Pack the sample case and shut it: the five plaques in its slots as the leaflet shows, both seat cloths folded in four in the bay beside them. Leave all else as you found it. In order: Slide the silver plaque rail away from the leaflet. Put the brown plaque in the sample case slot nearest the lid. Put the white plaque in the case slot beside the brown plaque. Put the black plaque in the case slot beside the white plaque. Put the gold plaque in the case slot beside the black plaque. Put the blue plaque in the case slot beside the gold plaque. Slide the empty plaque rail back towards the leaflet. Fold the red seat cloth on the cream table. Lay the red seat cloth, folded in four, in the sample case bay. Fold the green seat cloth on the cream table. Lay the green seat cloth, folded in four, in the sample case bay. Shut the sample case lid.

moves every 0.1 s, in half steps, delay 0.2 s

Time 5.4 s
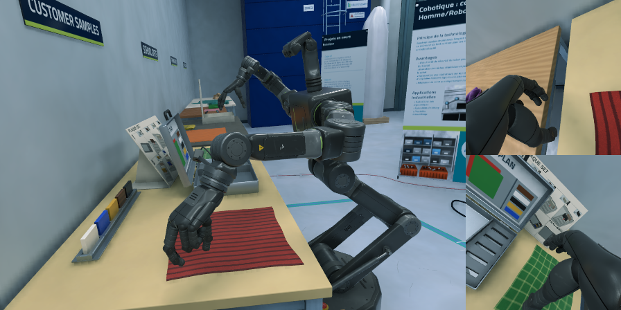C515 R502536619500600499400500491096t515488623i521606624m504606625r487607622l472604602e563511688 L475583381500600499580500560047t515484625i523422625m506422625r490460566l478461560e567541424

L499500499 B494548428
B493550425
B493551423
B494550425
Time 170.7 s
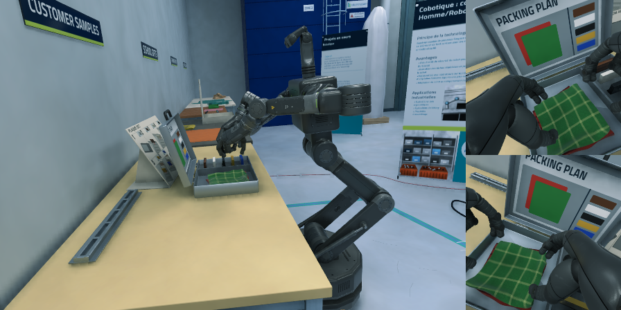C515 R497571557503593463400500494055t515512624i524582625m506582625r490540566l478539560e524565647 L499571529497593538600500506055t515488624i524418625m506418625r490460566l479461559e596523480

B490507532
B486510546
B483511558
B480513566
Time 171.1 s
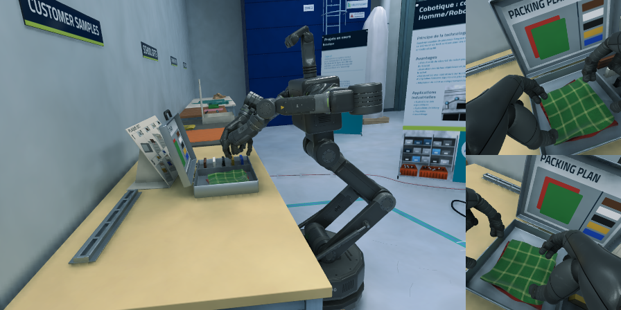C515 R504571549505593463401500487055t515512624i524582625m506582625r490540566l478539560e524565642 L507571520495593538599500513055t515488624i524418625m506418625r490460566l479461559e605522478

B478514572
B477514573
B477514573
B479514569
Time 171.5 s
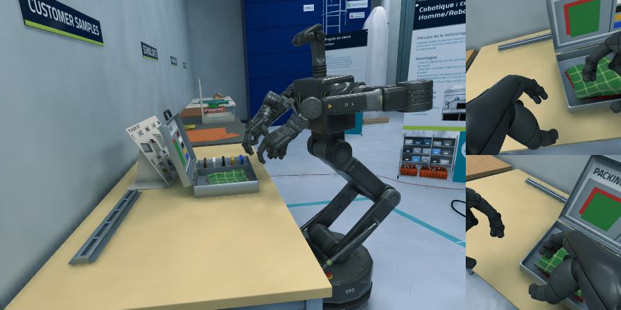C515 R529571525512593465405500467055t515512624i524582625m506582625r490540566l478539560e530565622 L538571498487592536595500532055t515488624i524418625m506418625r490460566l479461559e640522477

B481513563
B484510553
B488508541
B492505527
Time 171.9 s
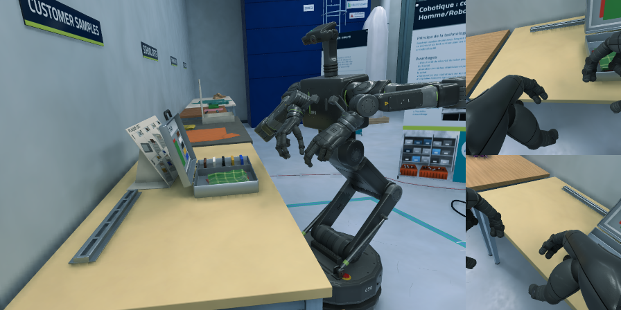C515 R558571507519593468414500449055t515512624i524582625m506582625r490540566l478539560e540565601 L573571483480592533586501550055t515488624i524418625m506418625r490460566l479461559e678523482

B496503513
hold
hold
hold
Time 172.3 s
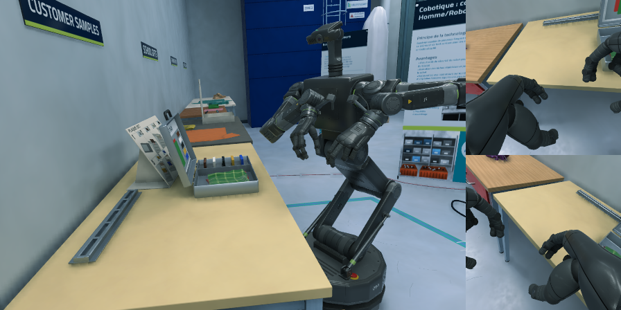C515 R569571503521593469418500443055t515512624i524582625m506582625r490540566l478539560e545565594 L585571479478592531583501556055t515488624i524418625m506418625r490460566l479461559e693523487

hold
hold
hold
hold
